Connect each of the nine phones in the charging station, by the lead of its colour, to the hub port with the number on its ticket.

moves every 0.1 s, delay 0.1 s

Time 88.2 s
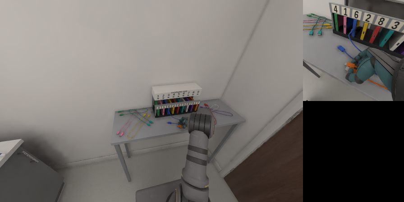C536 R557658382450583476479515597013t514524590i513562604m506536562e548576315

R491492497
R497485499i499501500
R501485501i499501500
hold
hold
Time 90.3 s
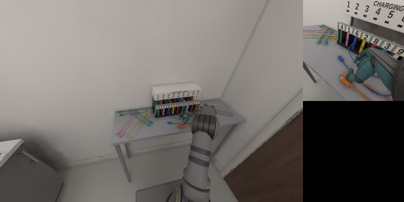C536 R559646386451585482464499593009t515524590i515556591m506536562e551576314

Rt500505498i501494498m500500498
Rt500500501i500500501m499500500
Rt500499501m500500501
hold
R499501500
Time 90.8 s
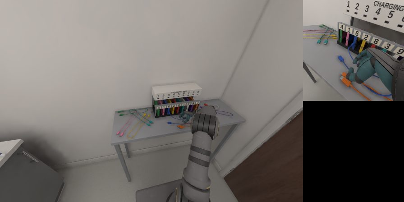C536 R559646386451585482464500593009t514524590i515555592m505536562e551576314

R494508498502504501500
R487517495504507501500
R483523493505510502500e491489493
R482525492506511502500e492491494
R485523493505510502500
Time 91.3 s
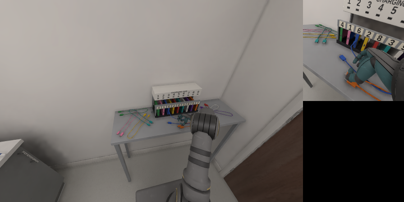C536 R554653384448585491474494596010t514523590i515555592m505536562e549573312

R488521494504508501500
R494517497
R499514499
R503509501
R507504502
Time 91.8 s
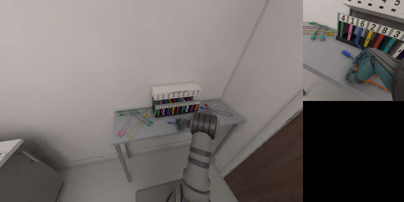C536 R551661383446584498481490598010t514523590i515555592m505536562e549573312

R511501502
R514500502
R516499503
R515499503
R512498502
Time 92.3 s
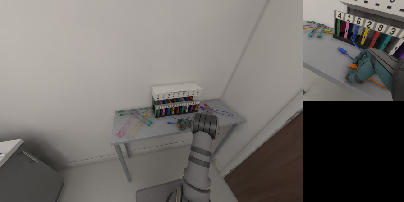C536 R557661384446584498481490598010t514523590i515555592m505536562e551575313

R507497501500499500500
R502495502497494499500
R498494503495488498500
R495494504493483498500
R495495503492482498500
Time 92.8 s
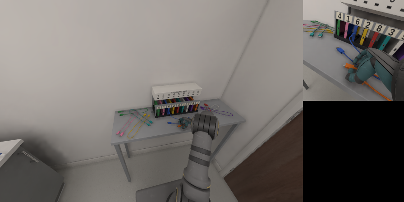C536 R558659384449585488470495595010t514523590i515555592m505536562e552578315

R496497502
R498498501497494499500
hold
hold
hold
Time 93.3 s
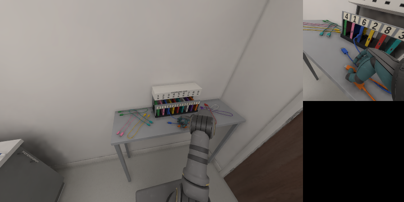C536 R557658384452585478459500591010t514523590i515555592m505536562e552581318

R500502499
R500505499
R501508498500499500500
R501509498
R501508499
R500506500
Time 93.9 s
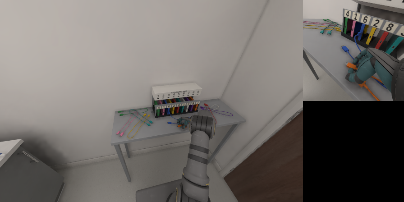C536 R557661384452585478458500591010t515523590i515555592m505536562e553582318

R500504500
hold
Rt498499501
hold
hold
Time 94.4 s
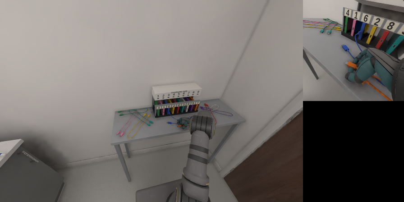C536 R557662384452585478458500591009t515524590i515555592m505536562e553583318

Rt498499501i500501500
Rt498499501
Rt499501500i500498500
Rt500504500i500495500
hold
Rt500504500
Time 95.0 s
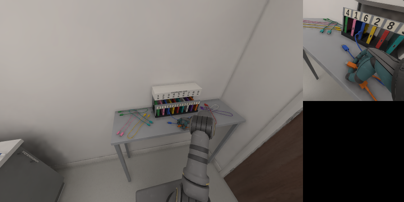C536 R557662384452585478458500591007t515525590i515553591m505536562e553583318

Ri501495500
hold
Rt499497500i500495500
Rt499501499i500497499m500500499
Rt500506497i501493496m500500497
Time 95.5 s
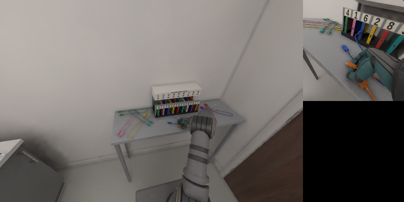C536 R557662384452585478458500591004t515526590i515550592m505536562e553583318

Rt501511495i502490494
Rt501511495m500500497
R500498500m500500497
R500493500
R501487500i502490495m500500497
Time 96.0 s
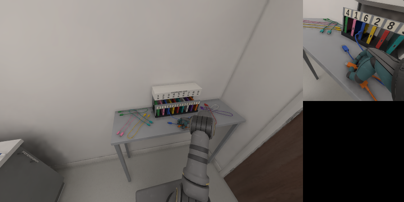C536 R557662384452585478458500591002t515528590i515549591m505536558e553582318

R503481501t501507497i502492496
R504479502t500504498i501495498m500500497
R504480502
R503487501m500500498
Rm500501498
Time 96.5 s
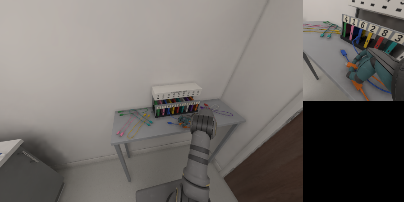C536 R558654384452585478458500591002t515527590i516549592m505536555e552580316

hold
hold
R500499500497503501500
R501498500494506502500t501507498i501493497
R502497499489511504500t501507497i501493496
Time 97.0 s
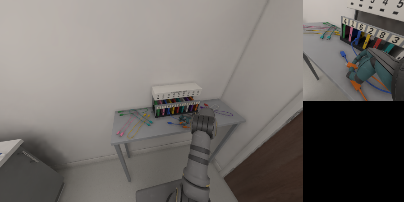C536 R559653384450584477461503592003t515527590i515549592m505537553e552580316

R503496499484516506500t501508497
R503496498480520508500i502492496
R504495497477522509500
R504495497476523510500
R504495496476523511500
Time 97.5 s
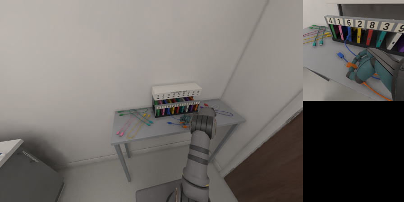C536 R559650383434569470486528595003t515528590i517549592m505537553e552580317

R504495496476524511500e497502503
R504495496476523511500
R504496496477522510500
R503496496479519510500
R503497497484515508500
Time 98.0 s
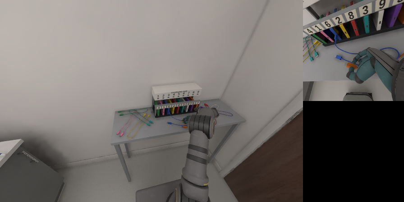C536 R561648381415547476510559580003t515528590i517549592m505537553e551581317

R502498498489511506500
R501499499494506503500
hold
hold
hold
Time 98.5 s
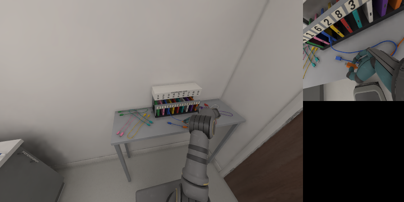C536 R561647381410540480514568572003t515528590i517549592m505537553e551581317

hold
B501497500
B504487500
B508473500
B513458499
B516448499
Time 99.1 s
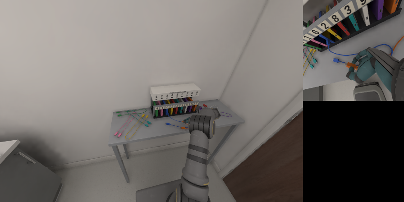C536 R561647381410540480514568572003t515528590i517549592m505537553e552581318

B519441499
B520438499
B519439499
B517444499
B514454499
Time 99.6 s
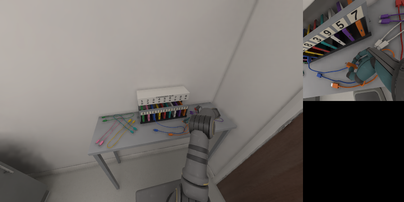C536 R561647381410539480514568572003t515528590i517549592m505537553e551581317

B511466500
B506481500
hold
hold
hold
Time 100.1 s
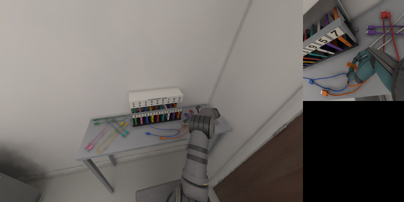C536 R561647381410540480514568572003t515528590i517549592m505537553e551581317

hold
hold
R500500501497502501500
R499500502494506503500
R499501504489511506500
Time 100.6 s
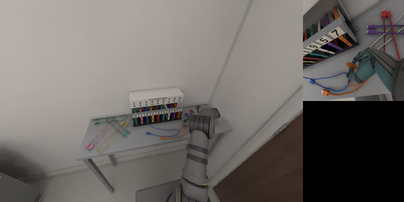C536 R561647381409538481515570570003t515528590i517549592m505537553e551581318

R499501506485515509500
R499501507481518511500
R498501507480519511500
R498502507481518511500t501509496i500491495
R498501506482517510500t501508497i500492496
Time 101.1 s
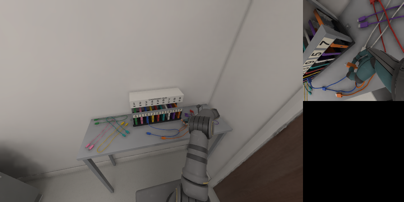C536 R560647385402521498518588544003t515528590i516549592m505537553e552584319

R498501506484515510500
R498501505485514509500
R498501505487513508500
R498501504487513508500
R498500504488512508500
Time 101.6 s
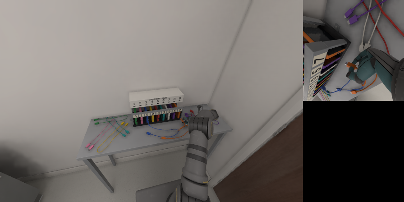C536 R559647387402509516512597520003t515527590i515549592m505537553e553586320

R498500504489511508500
R498501504490511507500
R498501503490510506500
R498500503491510506500
R499500503491508506500
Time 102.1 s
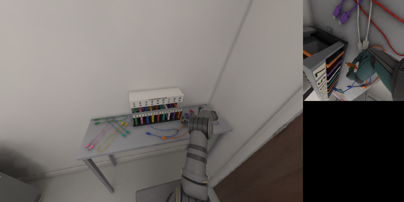C536 R558647389405502531503600502003t515527590i515549592m505537553e553586320

R499500502494506505500
R500500501496504503500
hold
R500499500499501500500
hold
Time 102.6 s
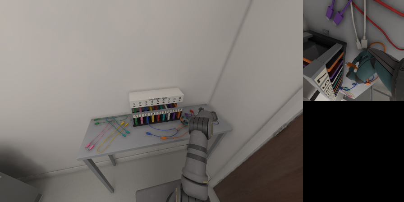C536 R558647390407500537498600496003t515527590i515549592m505537553e553586320

hold
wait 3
R499500505502502500500
R499500509505503500500
R499500513507504499500
R499500512507504499500
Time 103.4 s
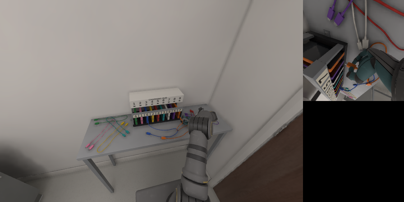C536 R558647392408499539498600499003t515527590i515549592m505537553e553586320

R499500511505503499500
R499500508
R499500506
R499499505
R499499504
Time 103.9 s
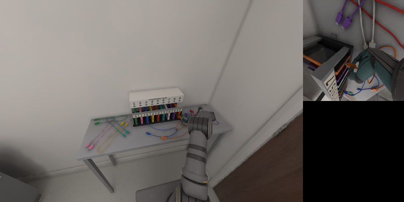C536 R558648396409497542499600505003t515527590i515549592m505537553e553587321

R499499504t501509496i502491495
Rt501511495i502490493
R499500503t501512494i502488492
Rt502514493i503487491
Rt502515492i503485491
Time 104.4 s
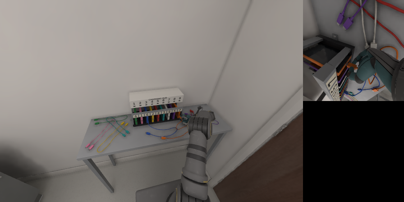C536 R558648397409497542499600505002t514528590i517549592m505537553e553587321

Rt503516491i501484489
R499499501
hold
Rt504519489i504482486
R499499501495500500500t504520488i504480485
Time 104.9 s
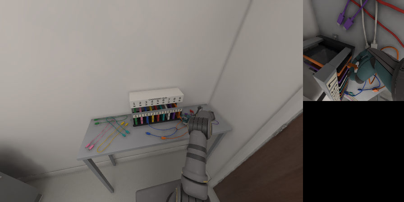C536 R558647397409497542499600505002t513528590i516549592m505537553e553587321

R499498502491501501500t504521487
R498498503491501501500
R498498504
R497499506
R497499507
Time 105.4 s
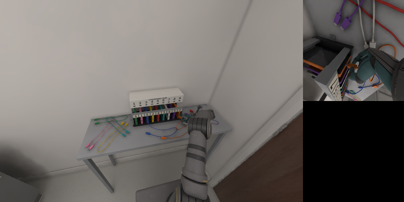C536 R558647398410501543499600496002t513528590i516549592m505537553e553588322

R496499509
R496498509
R496498508t507520488i505479483
R497498506
hold
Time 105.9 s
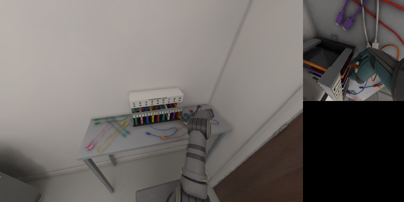C536 R557647399410500543499600496002t512529590i515550593m505537553e553589322

hold
R498499503
R499499502
hold
hold
R499499500t507521487i506478482
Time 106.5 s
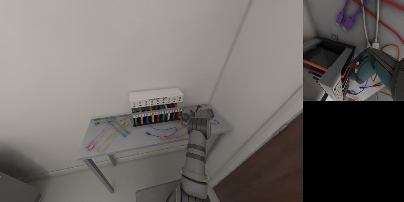C536 R557647399410500543498600496002t512529590i515549593m505537553e553589322

R499499499501501500500t507522486i506477480
R499499499502507499500e490488497
R498499499502514499500t506523486
R497499501502513499500
R497499504
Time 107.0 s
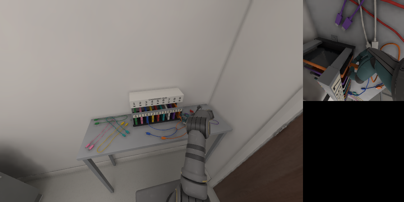C536 R557647399415500552499600498002t514529590i515549593m505537553e549584320

R498500506
R497499508
R497499509
R497499510
R497499510
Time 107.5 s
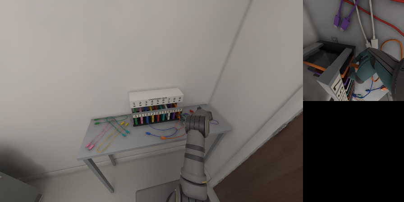C536 R556647400416500555499600499001t513529589i515550592m505537553e549584321

R497499510t506522485i506477481
R498500509500500499500
R498500508
R498500507
R499500505
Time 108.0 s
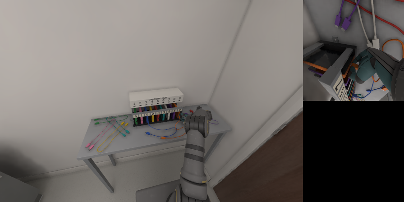C536 R556647401417500555499600498001t513530589i515549592m505538553e549584322

hold
hold
hold
R499500503500500500500t503512494i503487493
R500500501t499500500i500499500
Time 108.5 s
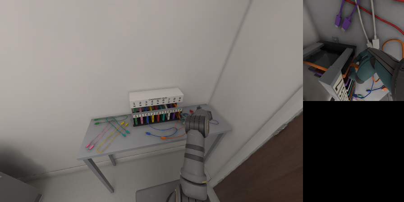C536 R556647401417500555499600498001t513530589i515549592m505538553e548584321

Rt500499500i500501500
Rt500498500i500502500
R499500499t501498500
R500500496t500498500i500501500
R502500492
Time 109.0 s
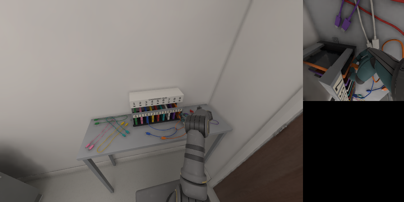C536 R556647400417500555499600499005t513527589i515551592m505538553e548583320

R504499489501500500500
R505498487t500501500
R504499487501500499500
R502499491
R501500495
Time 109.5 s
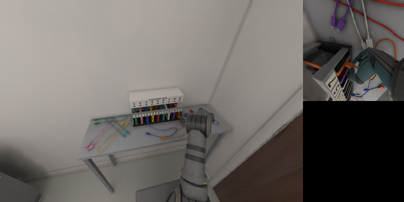C536 R558647395417500555500600500005t512527589i515552592m505538553e548580318

Ri500501500m500500501
Rt501500501m500499505
Rm500498506
Rt502500501m500499506
Rm500500505
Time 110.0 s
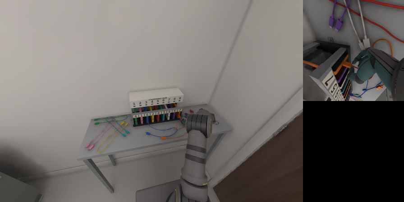C536 R558647394417500555500600500005t513527590i515553592m505536557e549580318

Rt501502500i500497499m500501504
Rt501504500i501494500
Rt500504500
Rt500503500i501495500
Rt500500499i500497498
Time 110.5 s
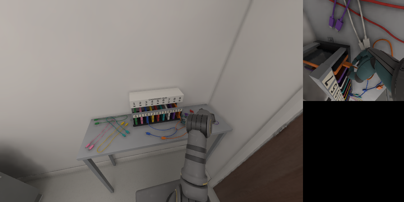C536 R558647394417500555500600500001t515529591i516549593m505537562e548580318

Rt501505496i501493495m500500498
Rt501510494i502489493m500500497
Rt501512493i502489493
Rt501513493i502488493m500500497
Rm500500497
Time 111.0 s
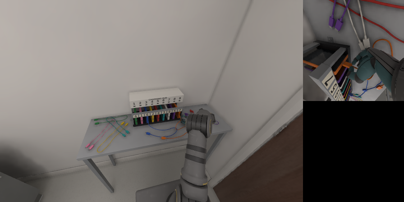C536 R558647394417500555500600500001t514529590i517549592m505537559e549580318

hold
Rt503513493m500500497
hold
hold
Rt502507497i499492496
Rt499500500i500499500m500500501
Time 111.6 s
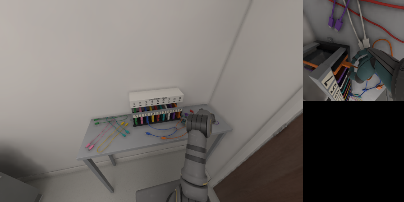C536 R558647394417500555500600499001t514529591i518549592m505537555e549580318

R500499500t500499500i500501500
Rt500498500i501502500
Rt500497500i500503500
Rt500498500
Ri500502500
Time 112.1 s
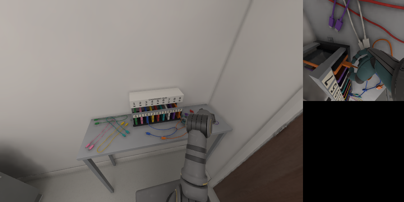C536 R558647394417500555500600500005t513526591i518551592m505537556e548580318

Rt501500500i499502500m500500503
Ri498501500m500500504
Rm500500505
R500500499i498500499
Rm500500502
Rm500500501
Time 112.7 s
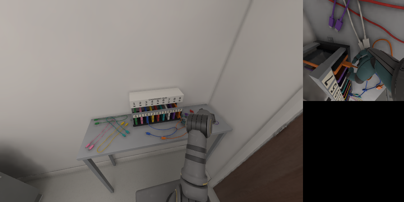C536 R558647394417500555500600500006t514526591i516553592m505537561e549580318

Ri499500500m500500501
R500499500
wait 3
R500500500t500502500i500497500
Rt500505500i500495500
hold
Ri500495500
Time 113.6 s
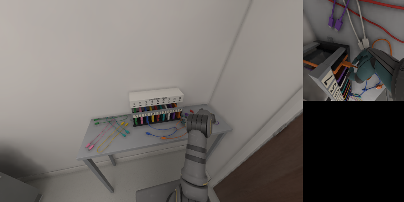C536 R558647394417500555500600500002t514529591i515550592m505537562e549580318

Rt500503500i500497500
Rt501501498i501496498
Rt501503498i501495497m500500497
hold
hold
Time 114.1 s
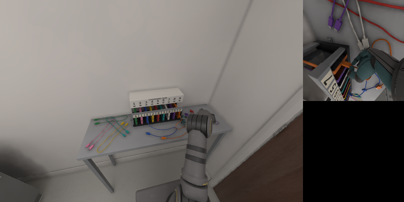C536 R558647394417500555500600500000t515531590i516547591m505537561e549580318

Rt500503499m500500497
Ri501496498
Rt500504498m500500497
Ri501495498m500500497
hold
Rt500504498m500500498
R499500501m500500498
R499501502m500501498
R498501503
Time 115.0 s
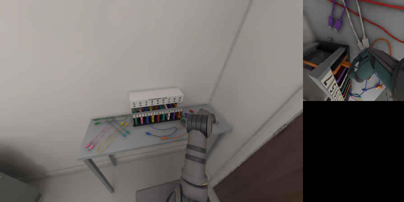C536 R558647394417500555500600500000t515532590i516545591m505537554e548580318

R498501504t501506497i501494497
R498501505t501507496i501493496
R498500506t501508496i501492496
R498500508t502509495i502491495
R498499508t502511494i502490494
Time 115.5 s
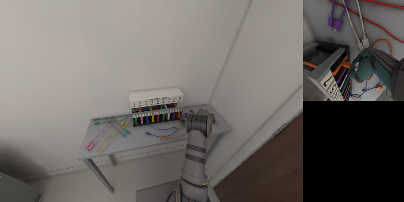C536 R558647395417500555500600499000t514532590i516545591m505538553e549580319

R497500509i502489494
R497501510
R496501511
R495500513
hold
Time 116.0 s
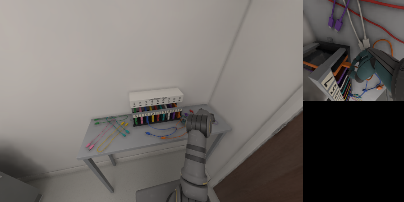C536 R558647396417500555500600499000t515531589i516545590m505538553e549581320

R496500513
R496500511
R497500509
hold
hold
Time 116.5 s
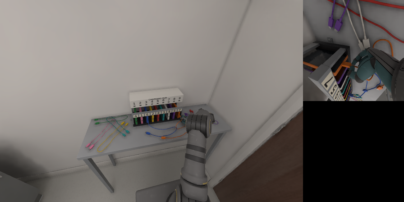C536 R558647396417501556500600499000t515531589i516545590m505538553e549581320

hold
R497500507t501510496i501491496
R498500505t501502499i500500499m500499504
R499500503500500500500t500494501i499509501m500498507
R500500502t499490502i497512502m500500506
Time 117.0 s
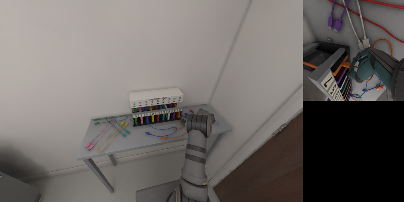C536 R558647395417500556500600499000t514531589i517546589m505537556e549580319

R500500500t500489503i498514503m500500505
R501500499t500490502i498508501m500500504
R504500497t500496500i499502500m500500503
R508498493t500500499
R510493490
